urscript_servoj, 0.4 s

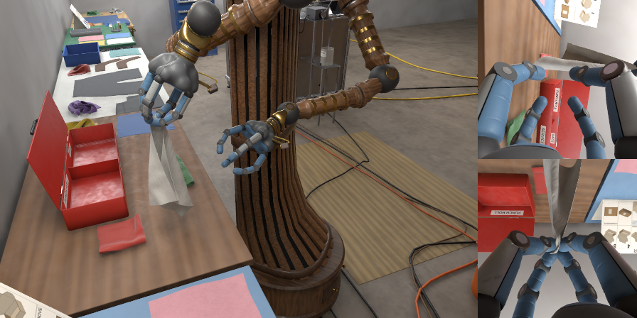R joints 0 -61 93 145 37 -111 32, -151 -676 1230, -38 -43 -82, 15 -90 41, 4, tips 0 -13 175, 12 0 174, 1 11 173, -10 -1 173. L joints -23 41 -108 100 -23 -25 -70, -40 -475 1026, -35 -90 -26, 59 -43 68, 59, tips 0 40 179, 39 0 179, 0 -39 179, -40 0 179. Torso joints 532. Base. Camera 443 -1317 1599, -41 76 -51, 89 45 -3
servoj([0.0035, -1.0714, 1.6277, 2.5385, 0.6461, -1.9427, 0.5607]) # right
rq_move(249) # right
set_thumb([0.000, -0.013, 0.175]) # right
set_index([0.012, 0.000, 0.174]) # right
set_middle([0.001, 0.011, 0.173]) # right
set_ring([-0.010, -0.001, 0.173]) # right
servoj([-0.4029, 0.7131, -1.8932, 1.7494, -0.4018, -0.4296, -1.2170]) # left
rq_move(177) # left
set_thumb([0.000, 0.040, 0.179]) # left
set_index([0.039, 0.000, 0.179]) # left
set_middle([0.000, -0.039, 0.179]) # left
set_ring([-0.040, 0.000, 0.179]) # left
set_torso([0.532])
set_base([0.000, 0.000, 0.0000])

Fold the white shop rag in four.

servoj([0.0030, -1.0576, 1.6335, 2.5357, 0.6397, -1.9504, 0.4716]) # right
rq_move(255) # right
set_thumb([0.000, -0.008, 0.171]) # right
set_index([0.002, 0.000, 0.167]) # right
set_middle([0.000, 0.002, 0.168]) # right
set_ring([-0.002, 0.000, 0.168]) # right
servoj([-0.4027, 0.7116, -1.8932, 1.7474, -0.4033, -0.4280, -1.2169]) # left
set_thumb([0.000, 0.039, 0.179]) # left
set_index([0.040, 0.000, 0.179]) # left
set_middle([0.000, -0.040, 0.179]) # left
set_torso([0.533])
set_base([0.000, 0.000, 0.0001])
